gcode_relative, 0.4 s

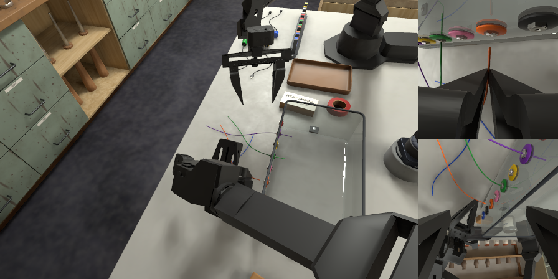R 372 -25 151, -16 65 -75, -98 -21 3, 66. L 375 127 53, -45 -51 -73, 10 79 -61, 1. Camera 361 410 561, 19 -58 -79, -98 -21 -8

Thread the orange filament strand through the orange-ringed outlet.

T2 G91 G1 X-5.7 Y0.0 Z-0.1 A0.0 B0.0 C0.0 S0.5
